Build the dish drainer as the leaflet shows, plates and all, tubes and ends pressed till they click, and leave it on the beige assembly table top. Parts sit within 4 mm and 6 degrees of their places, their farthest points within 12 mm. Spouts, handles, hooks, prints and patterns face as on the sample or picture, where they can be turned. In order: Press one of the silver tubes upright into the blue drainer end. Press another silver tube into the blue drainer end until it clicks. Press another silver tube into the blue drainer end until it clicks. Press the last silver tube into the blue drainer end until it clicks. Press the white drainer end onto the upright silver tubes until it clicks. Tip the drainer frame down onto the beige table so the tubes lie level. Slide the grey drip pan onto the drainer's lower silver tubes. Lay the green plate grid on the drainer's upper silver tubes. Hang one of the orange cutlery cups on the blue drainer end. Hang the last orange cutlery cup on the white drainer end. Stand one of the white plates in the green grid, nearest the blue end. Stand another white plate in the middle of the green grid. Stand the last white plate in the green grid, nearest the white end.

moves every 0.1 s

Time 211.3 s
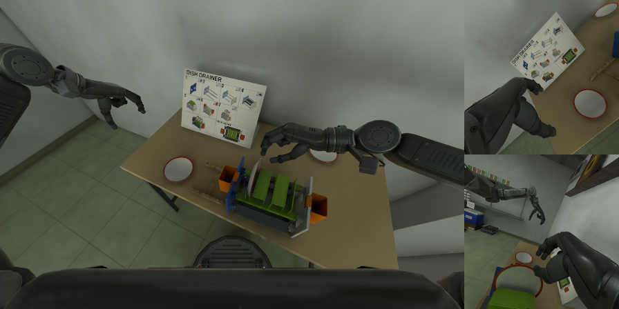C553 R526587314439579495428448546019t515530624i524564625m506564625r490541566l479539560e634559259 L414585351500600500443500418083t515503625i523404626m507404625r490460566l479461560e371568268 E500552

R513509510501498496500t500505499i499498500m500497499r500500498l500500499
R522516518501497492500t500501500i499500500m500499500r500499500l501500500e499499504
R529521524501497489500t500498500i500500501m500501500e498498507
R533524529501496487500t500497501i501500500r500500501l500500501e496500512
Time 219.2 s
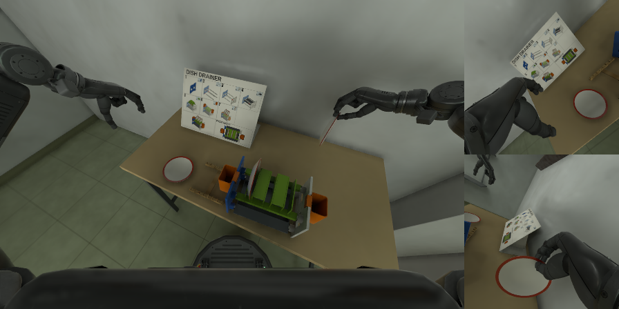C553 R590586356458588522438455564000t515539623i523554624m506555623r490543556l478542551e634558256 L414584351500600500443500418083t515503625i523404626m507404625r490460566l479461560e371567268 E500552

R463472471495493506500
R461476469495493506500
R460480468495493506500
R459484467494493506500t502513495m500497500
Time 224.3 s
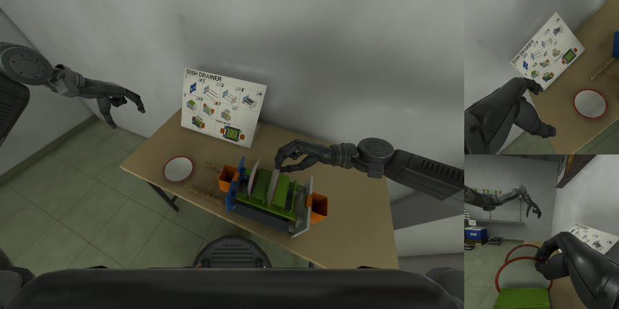C553 R536599311429568480436452560002t515538624i524555625m506555624r490543556l479539553e635562252 L414584351500600500443500418083t515503625i523404626m507404625r490460566l479461560e371567268 E500552

Rt500499500i500501500m500501500l500501500
Rt500499500i500502500m500502500l500501500
Rt500498500i500502500m500502500
Rt500497500i500503500m500503500
Rt500494500i500507500m500506500r500498503l501500502
Rt500494500r500499503
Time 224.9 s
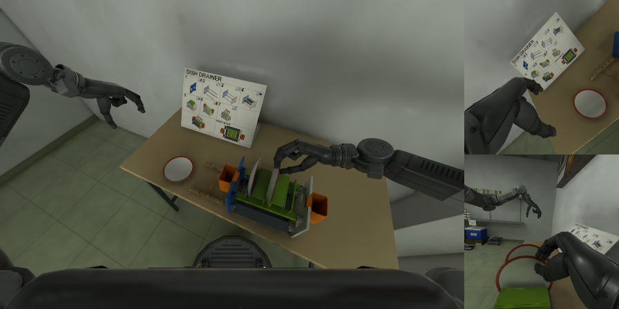C553 R536599311429568480436452560013t515533624i524561625m506561624r490542558l478540554e635562252 L414584351500600500443500418083t515503625i523404626m507404625r490460566l479461560e371567268 E500552

Rm500504501r500498507l500500502
Ri500502501m500502501r500499505l500500502
Rr500500504
Rt500499501i500501500r500500502l500500502
Rr500500502
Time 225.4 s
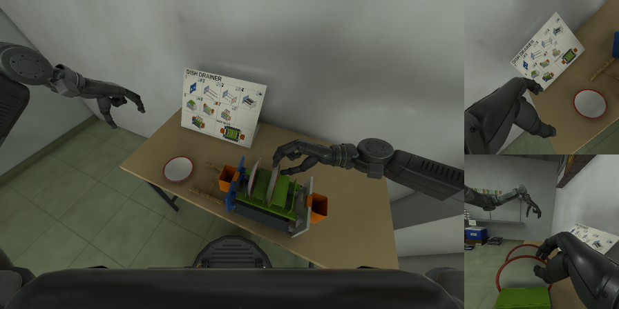C553 R536599311429568480436452560019t514530624i524564625m506564625r490541564l478540557e635562252 L414584351500600500443500418083t515503625i523404626m507404625r490460566l479461560e371567268 E500552

Rl500500502
R503497501
R507493502r500499501l501500501
R510487503
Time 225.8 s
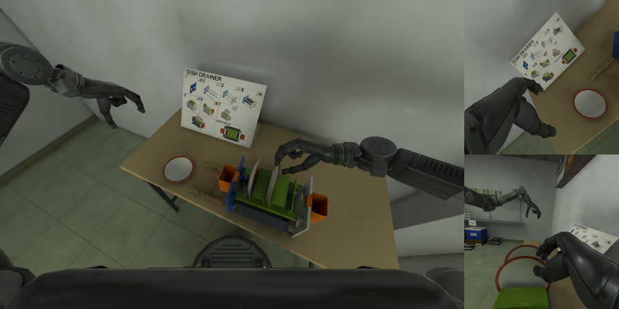C553 R538597312429568480436452560020t514529625i524564625m506564625r490540566l478540559e635562251 L414584351500600500443500418083t515503625i523404626m507404625r490460566l479461560e371567268 E500552

R512480503
R511478502l500499501
R508480502
R504486501
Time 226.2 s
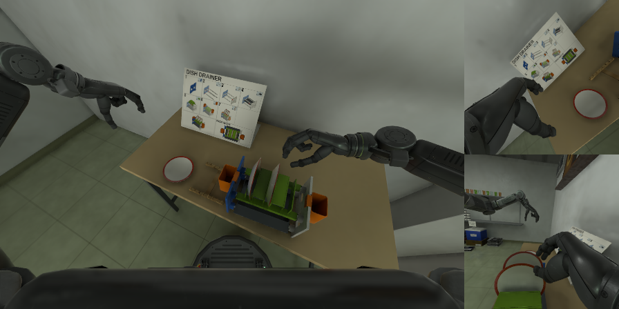C553 R542589313429568480436452560020t514529625i524564625m506564625r490540566l478539560e636558249 L414584351500600500443500418083t515503625i523404626m507404625r490460566l479461560e371567268 E500552

R502493500
hold
R500499500
hold
R501499501 L501500500t500498500i500502500m500503500
R505498504501501497500 L503507501499497500500t500492500i500508500m500509500
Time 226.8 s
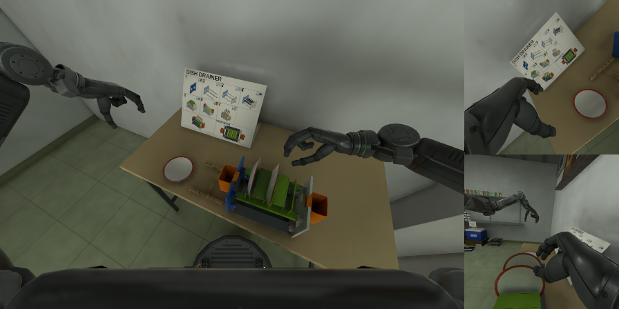C553 R542589313429568480436452560020t514529625i524564625m506564625r490540566l478539560e636558248 L415584351500600500443500418082t515502625i523405626m507404625r490460566l479461560e371567268 E500552

R510497509501503494500 L507517503498494501500t500489500i500511500m500512500
R518496516501505489500 L513530505496489501500t500489500i500511500m500512500
R525495522501506485500 L517541507494486501500t500490500i500511500m500512500
R529494527502507483500 L520548509494483501500t500490500i500511500m500512500
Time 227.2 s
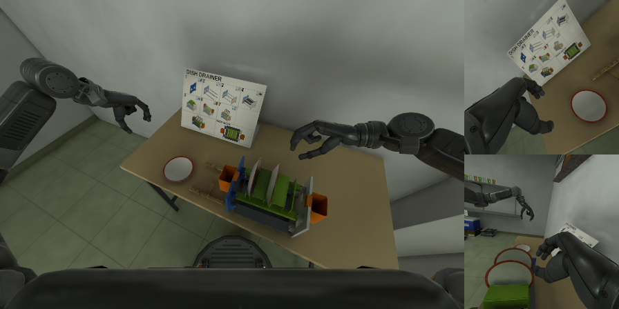C553 R549588319439578485434460563020t514529625i524564625m506564625r490540566l478539560e637556248 L419595353499600494455495411055t515490625i523419626m507419625r490460566l479461560e373571270 E500552

R530495528502508482500 L521551509494482502500t500490500i500512500m500512500
R531495528502509481500 L521552509493481502500t500491500i500512500m500512500
R530494528502509482500 L520551509493482502500t500490500i500506500m500505500
R530494528502508482500e497495515 L520550508494482502500t500490500i500506500m500505500
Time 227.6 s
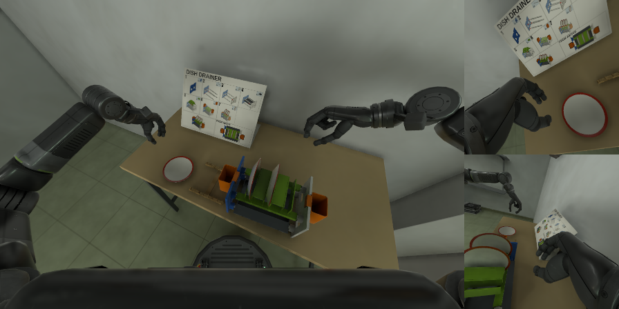C553 R561586329456590492433473569020t514529625i524564625m506564625r490540566l478539560e636555251 L426614356499599486476486404032t515479625i523432626m507433625r490460566l479461560e379581276 E500552

R530494528502508481500 L520549508494483502500t500498499i500503499l500500499
R529494527502508481500 L516542507495485502500t501494498i500507499m499506499r500500498l500499498
R528495526502508482500 L513535506496487501500t500499500i500501500m500501500r500500501l500499500
R524496523501507485500 L509525504497490501500t500494499i500502500m500502499r499500500l501500500
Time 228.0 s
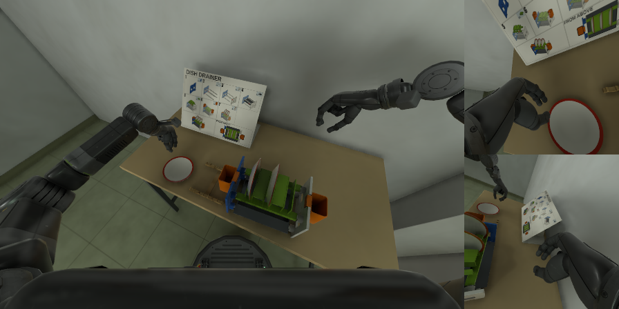C553 R576585343483598498437490577020t514529625i524564625m506564625r490540566l478539560e634554258 L434635359501597477501477403018t515471624i523438625m506438625r490460565l478461559e388589282 E500552

R519496518501506487500 L507518502498493501500t500501501i500498501m500498501r500500501l501500501
R515497513501504490500 L505512501499496501500t500499500i501500500m499500500
R511497509501503492500 L503507500499498500500t500501501i500499500m500499501
R506498506501502495500 L501502500500499500500m500499500
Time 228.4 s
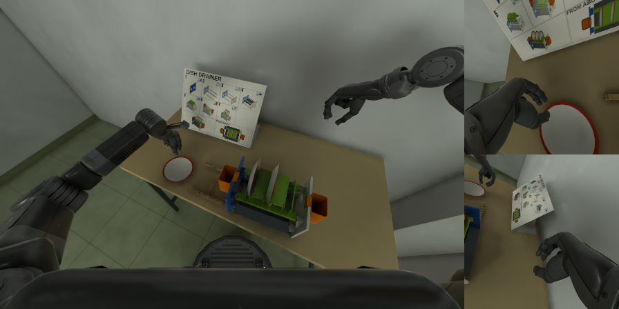C553 R583584349497600500442499581020t514529625i524564625m506564625r490540566l478539560e633553263 L437641359502597474508474404018t515470624i524437625m506437625r490460566l479461559e392592283 E500552

R503498503501501497500
R501499501
L499499499
hold
hold
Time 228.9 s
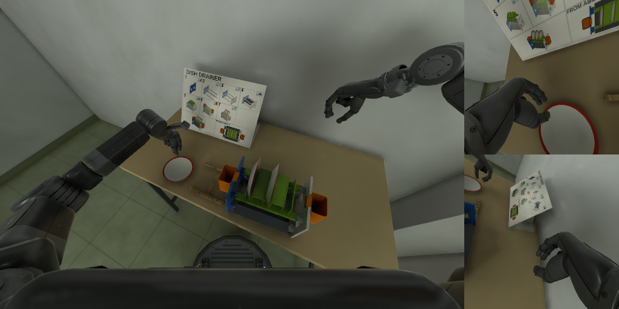C553 R584584350500600501442499582020t514529625i524564625m506564625r490540566l478539560e632553264 L437641360502597474508474404019t515470625i523436625m506436625r490460566l479461559e392592283 E500552

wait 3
R499498498
L499499500
R499498498
hold
hold
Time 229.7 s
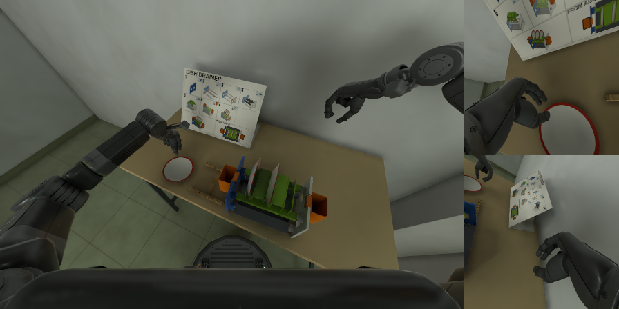C553 R584584350500600501442499582020t514529625i524564625m506564625r490540566l478539560e632553263 L437641360502597474508474404019t515470625i523436625m506436625r490460566l479461559e392592283 E500552

hold
L499505498
L499512498
L499520498
L499522498
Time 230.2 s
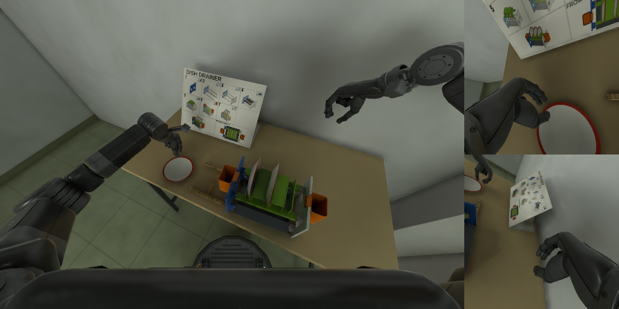C553 R584584350500600501442499582020t514529625i524564625m506564625r490540566l478539560e632553263 L437645360502597475508474404019t515470625i523436625m506436625r490460566l479461559e393594283 E500552

L499520497
L499513498
L499509497e499500499
L500507496
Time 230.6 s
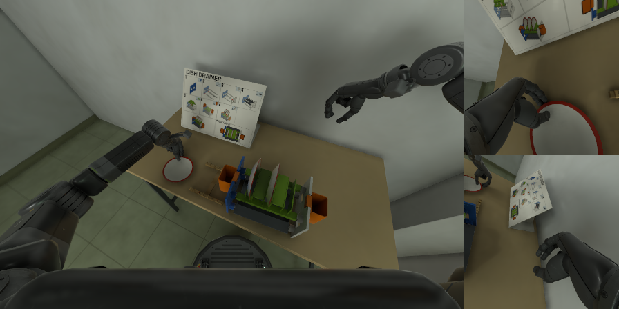C553 R584584350500600501442499582020t514529625i524564625m506564625r490540566l478539560e632553263 L437652359502597474508474404019t515470625i523436625m506436625r490460566l479461559e393596282 E500552

L500504495
L500503494
L499503495
Li501499501
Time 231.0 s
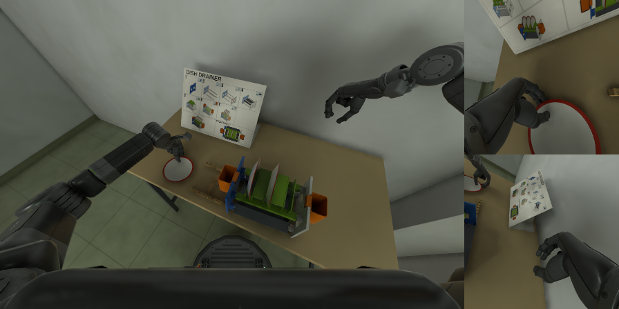C553 R584584350500600501442499582020t514529625i524564625m506564625r490540566l478539560e632553263 L437653358502597475508475403019t515470625i523437625m506436625r490460566l479461559e392596281 E500552

Li501498501
hold
L500503497
Lt500494500i500504500m500505500
hold
Lt500494500i500504500m500505500
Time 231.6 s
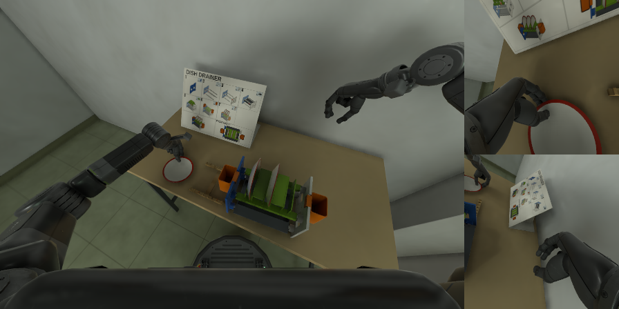C553 R584584350500600501442499582020t514529625i524564625m506564625r490540566l478539560e632553263 L436653358502597475509475403012t515467625i524441625m506440625r490460566l479461559e392596281 E500552

Lt500500499i500499500m500505500
Lm500505500
Lt500493498i500502500m500501499
Lt501485497i499505499m500502498r500500498l500500498
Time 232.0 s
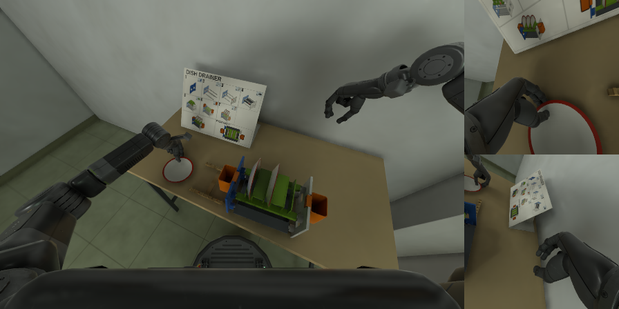C553 R584584350500600501442499582020t514529625i524564625m506564625r490540566l478539560e632553263 L436653358502597475509475404010t515467624i524442625m506442626r490460566l479461559e393596281 E500552

Lt502480494i499507498m500505496r500500497
L499499498498500500500m500507496l500500497
L499494500496500499500i499508497r500500497
L499486502495500499500t502485495r500500497l501499498
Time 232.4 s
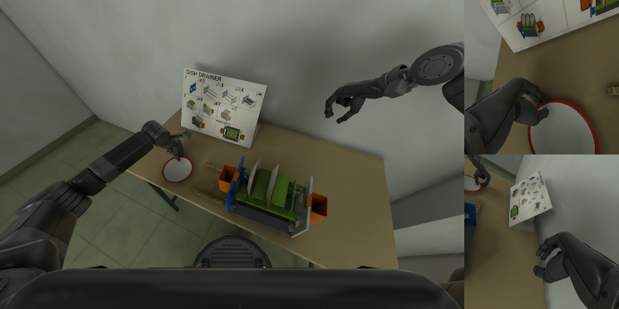C553 R584584350500600501442499582020t514529625i524564625m506564625r490540566l478539560e632553263 L436652358503596472508471405006t515463624i524442625m507442625r490460562l479461556e393595281 E500552

L500479502r500500497l501499498
L500474498r500500497l500499498
L500471493503500500500
L500470490508500501500m499505498r500499497l500500498
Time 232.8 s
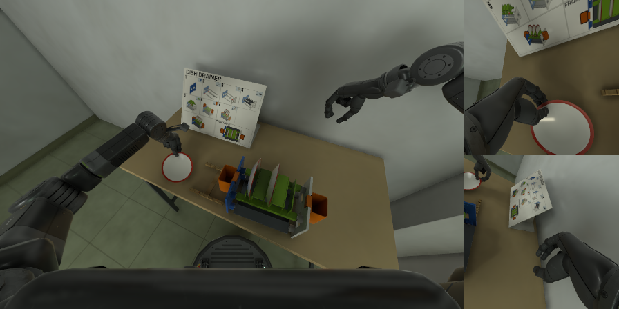C553 R584584350500600501442499582020t514529625i524564625m506564625r490540566l478539560e632553263 L437641357503596472508472404002t515461624i523445624m506444623r491460559l479459554e391592283 E500552

L500470488513500501500
L500472488516500501500l500499498
L500475488518500502500
L501478489520500502500m500503499r499499499l500499499
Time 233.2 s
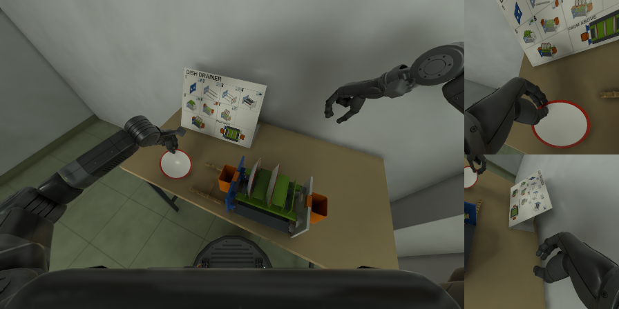C553 R584584350500600501442499582020t514529625i524564625m506564625r490540566l478539560e632553263 L437631353500600496509496400001t515461624i523445624m506445623r491459557l478459552e384590275 E500552

L501480489520500502500
L500480488520500501500
L500480488520500501500t501488496r500498499l500500499
L501479488520500502500e488495480
